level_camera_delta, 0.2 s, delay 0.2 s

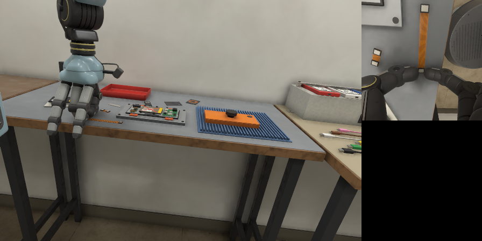R -247 248 576, 0 100 -2, -6 -2 -100, 8, tips 0 -17 158, 30 115 165, 0 14 160, -30 115 165. Camera 254, 4 37 93, 100 -10 0

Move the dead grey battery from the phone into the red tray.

R518457509500500500529t500484502i500509493m500516500r500508494
